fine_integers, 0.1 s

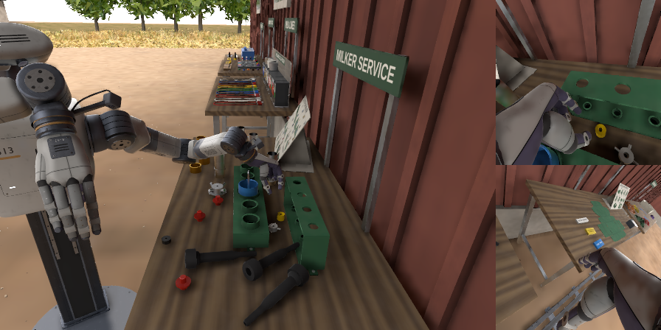R 508 91 330, 0 0 -100, 100 0 0, 96, tips 15 -12 123, 21 106 124, 4 106 125, -13 107 122, -28 104 102. L 303 666 109, 42 5 -91, 13 -99 0, 20, tips 15 -22 125, 15 -71 126, 7 -43 74, -10 -40 66, -22 -39 60. Base. Camera 1042 86 641, -76 48 -43, 53 85 1
50841,9081,32960,22217,22212,12,9600,1493,-1202,12307,2112,10563,12425,394,10632,12533,-1255,10667,12163,-2813,10435,10223,30258,66612,10893,-30349,-1969,-6726,1979,1508,-2248,12469,1522,-7119,12568,653,-4335,7432,-995,-4012,6648,-2169,-3893,5991,0,0,0

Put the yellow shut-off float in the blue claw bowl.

50852,9069,32936,22221,22215,12,9600,1492,-1200,12307,2112,10562,12425,393,10631,12533,-1256,10666,12164,-2813,10435,10224,30748,66690,9577,-30336,-1968,-6764,1953,1486,-2216,12484,1512,-7139,12570,644,-4342,7376,-997,-4017,6678,-2100,-3882,5950,-10,-4,-4
